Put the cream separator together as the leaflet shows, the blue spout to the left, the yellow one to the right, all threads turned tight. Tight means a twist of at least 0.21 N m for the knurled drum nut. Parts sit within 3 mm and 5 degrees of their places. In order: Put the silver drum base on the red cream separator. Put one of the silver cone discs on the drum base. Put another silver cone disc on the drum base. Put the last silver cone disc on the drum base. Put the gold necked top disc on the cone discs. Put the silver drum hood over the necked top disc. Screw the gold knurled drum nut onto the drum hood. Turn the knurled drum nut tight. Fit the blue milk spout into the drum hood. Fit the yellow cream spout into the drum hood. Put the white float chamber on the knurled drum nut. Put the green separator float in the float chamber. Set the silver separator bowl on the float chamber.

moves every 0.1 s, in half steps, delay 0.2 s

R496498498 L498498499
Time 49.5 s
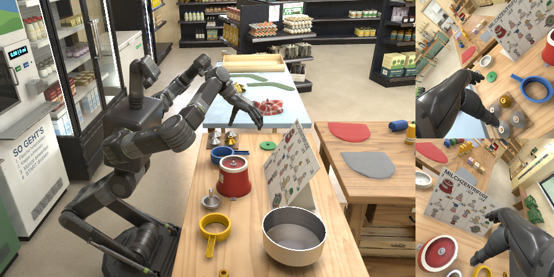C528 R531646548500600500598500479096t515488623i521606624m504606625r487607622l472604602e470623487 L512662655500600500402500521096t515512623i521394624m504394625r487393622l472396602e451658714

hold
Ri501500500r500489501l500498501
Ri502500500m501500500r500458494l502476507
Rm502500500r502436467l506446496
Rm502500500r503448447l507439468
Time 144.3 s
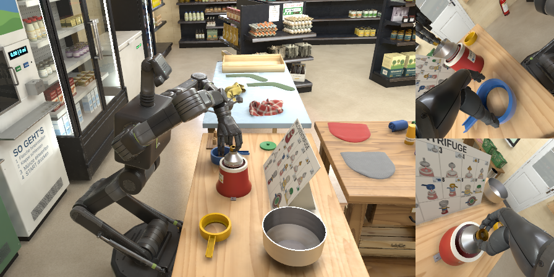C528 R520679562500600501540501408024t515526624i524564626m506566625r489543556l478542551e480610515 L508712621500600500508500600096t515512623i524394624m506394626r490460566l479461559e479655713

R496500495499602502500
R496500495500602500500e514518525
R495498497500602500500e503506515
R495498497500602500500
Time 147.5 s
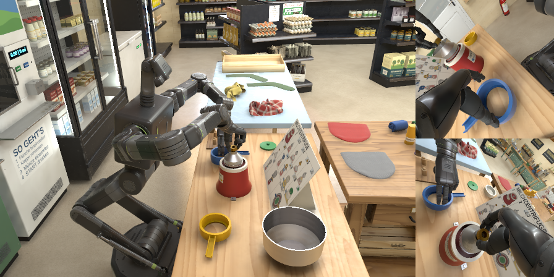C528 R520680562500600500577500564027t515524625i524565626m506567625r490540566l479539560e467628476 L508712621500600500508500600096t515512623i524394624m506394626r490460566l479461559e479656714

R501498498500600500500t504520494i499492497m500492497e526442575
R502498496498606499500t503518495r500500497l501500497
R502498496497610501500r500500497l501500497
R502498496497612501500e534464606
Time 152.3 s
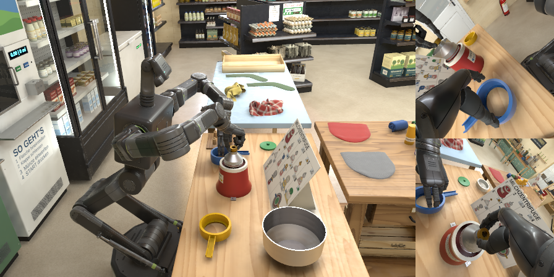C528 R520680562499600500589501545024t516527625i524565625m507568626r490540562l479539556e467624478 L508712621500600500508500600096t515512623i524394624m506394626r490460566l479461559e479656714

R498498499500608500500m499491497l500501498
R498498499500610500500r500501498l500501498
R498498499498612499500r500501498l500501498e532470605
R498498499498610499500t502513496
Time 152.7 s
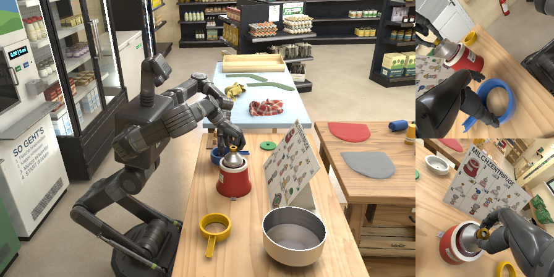C528 R520680562499600501596501473024t516527625i524565625m507568626r490539559l479540553e473613495 L508712621500600500508500600096t515512623i524394624m506394626r490460566l479461559e479656714

R498498499498610499500t502515496i498493498r499501499l500501499
R496498498500610500500t502517495i498492498m500490497
R498498499500610500500t502519494i498491497m500489496r500502499e535536553
R498498499500610500500e543560534
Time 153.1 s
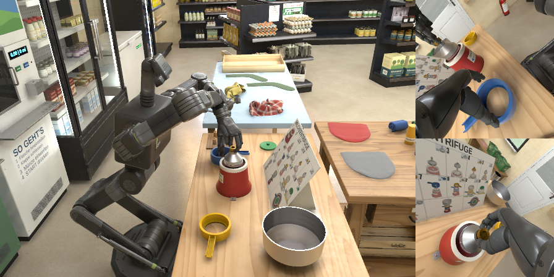C528 R520680562500600500545500411024t516527625i524565625m506567626r490540557l478541551e479610515 L508712621500600500508500600096t515512623i524394624m506394626r490460566l479461559e479656713

R496498498500606500500t502518495m499489496r500502499e529544527
R496498498500608500500e512516529
R496498498498608499500
R498498499500608500500
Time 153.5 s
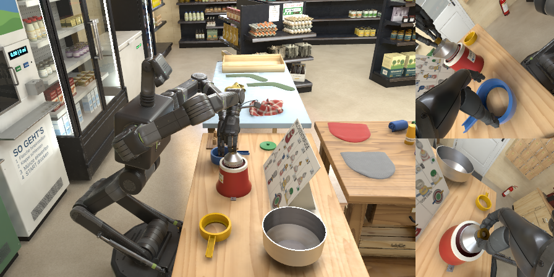C528 R520680562500600500465500406023t517528624i524565625m507567626r490542556l478542551e486618524 L508712621500600500508500600096t515512623i524394624m506394626r490460566l479461559e479656713

R498498499501610498500e514536469
R497498496500596500500t500511497i499494498m500494498
R496498498500556500500t500502500i500499500m500499500
R497498501500504500500t500499500i500501500m500501500
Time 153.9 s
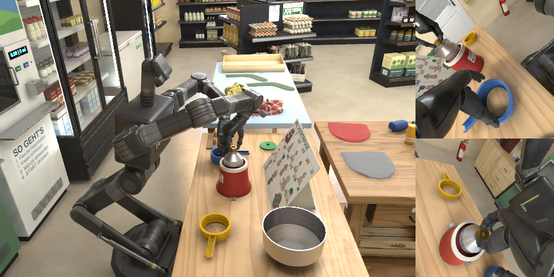C528 R520680562500600500408500462023t517528624i524565625m506567626r490543556l478542551e488623522 L508712621500600500508500600096t515512623i524394624m506394626r490460566l479461559e479656714

R497498501501444498500t500499500i500502500m500501500e500488530
R497500501501404498500t500498500i500502500m500502500e493470544
R497498501500388500500t500498500i500502500m500503500
R496498498499386502500t499496500i500504500m500504500r500499502l500499501
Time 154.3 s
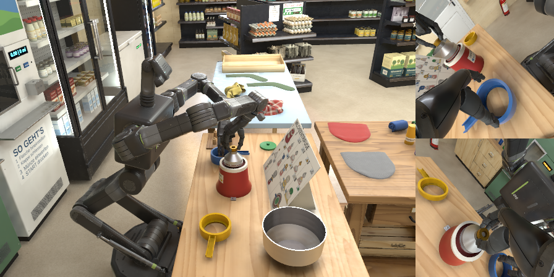C528 R520680562500600500405500468027t518526625i524567626m506569626r490543556l478542551e489623522 L508712621500600500508500600096t515512623i524394624m506394626r490460566l479461559e479656714

R497498496500388500500m500502500r500499504l501497503e495492488
R499496497501390498500t498498500r500497505l500498505
R498496499501388498500r500499506l500499503e469454477
R496496500500388500500l500500502e457438475
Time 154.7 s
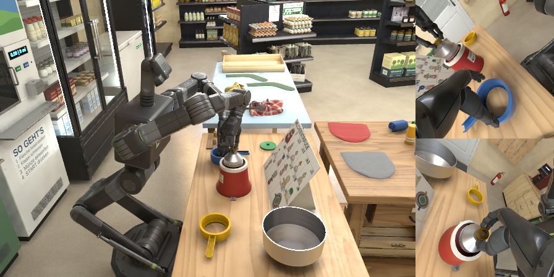C528 R520680562499600500460500408034t517522625i524571626m506572626r490542558l478540552e487619524 L508712622500600500508500600096t515512623i524394624m506394626r490460566l479461559e479655713

R494496499498390499500r500501504l501500502
R496498498500390500500r500500502
R497500496502390501500r500500502
R496500498500388500500l500500502
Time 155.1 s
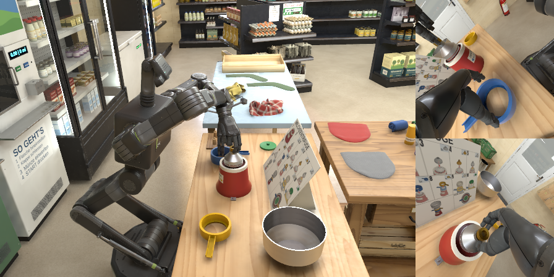C528 R520680562500600500542500409035t515522625i524572626m506572626r490541564l478539556e480610516 L508712622500600500508500600096t515512623i524394624m506394626r490460566l479461559e479656714

R496498498501390498500
R496498498502390501500r500499501l500500502
R495498497502394501500
R497498496502396501500t500505500i500495500m500495500
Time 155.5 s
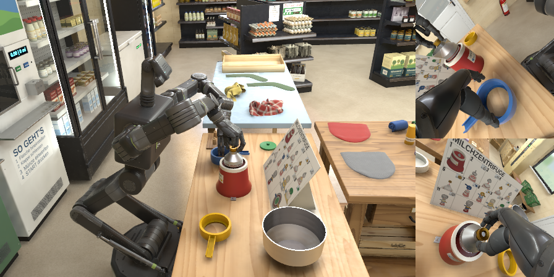C528 R520680562499600500596500471035t515522625i524572626m506572626r490541566l479539559e474614495 L508712621500600500508500600096t515512623i524394624m506394626r490460566l479461559e479656713

R499498497503404499500t500506500i500494500m500494500e476554439
R499498497503412499500t500506500i500494500m500494500
R499498497503438499500t499506500i500494500m500499499
R499500497502478501500t499505498i499497499m500497498
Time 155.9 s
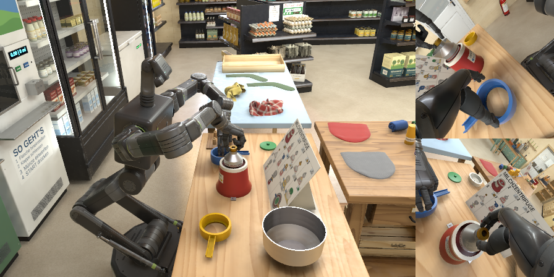C528 R519680562499600499589501545028t516525625i524569626m506569626r490540566l479539560e468626478 L508712621500600500508500600096t515512623i524394624m506394626r490460566l479461559e479656714

R498498499501524503500t500511496i499495498m500494497r500501498l500500498
R498500499500562500500t501516495i498493498m500491497r500500497l501500497
R498498499500582500500t501513497i499494499m500493498r500500497
R498498499500596500500m500492498r500500497l501501497
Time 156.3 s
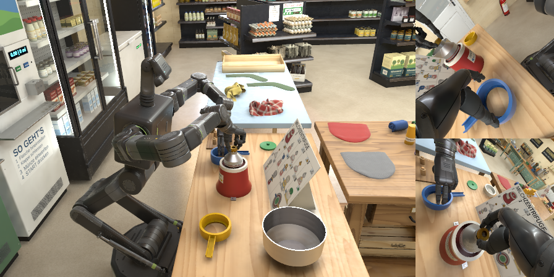C528 R520680562499600500579501561025t515526624i524566625m506568625r490540566l479539559e467629475 L508712621500600500508500600096t515512623i524394624m506394626r490460566l479461559e479655714

R498498499500604500500i499494498r500500497
R498498499500606500500t502514497r500500497l500500498
R498498499500608500500t502516496i499493498m500491497r500500497l500500498
R498498499497612501500t502518495i499493498m500491497l500500498
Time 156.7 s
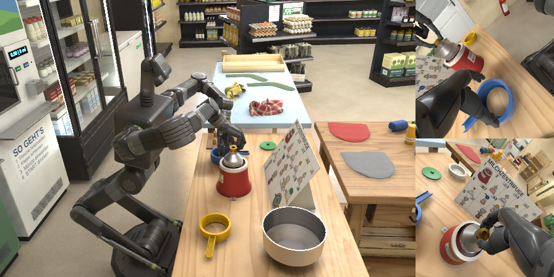C528 R520680562499600501600501498024t515527624i524566626m506568626r490540562l479540555e472619487 L508712621500600500508500600096t515512623i524394624m506394626r490460566l479461559e479655714

R498498499497610501500i499492498r500501497l500501498e533480604
R498498499500610500500l500501498
R498498499500610500500t502517495e518490586
R498498499500610500500r499501498l500501499
